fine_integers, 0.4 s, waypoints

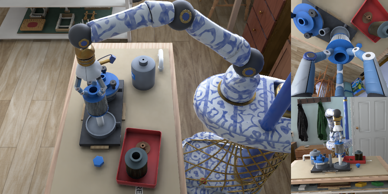R 608 218 1087, 0 -1 -100, -20 98 -1, 38, tips 0 -24 146, 23 15 146, -24 15 146. Base. Camera 268 817 1874, 14 -60 -78, -97 -23 0
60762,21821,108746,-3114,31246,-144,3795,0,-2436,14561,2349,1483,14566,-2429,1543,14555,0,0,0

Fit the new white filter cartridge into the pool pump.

60783,21803,107841,-3117,31256,-240,2295,0,774,12699,-1423,-766,11875,1471,-757,11855,-1,0,0
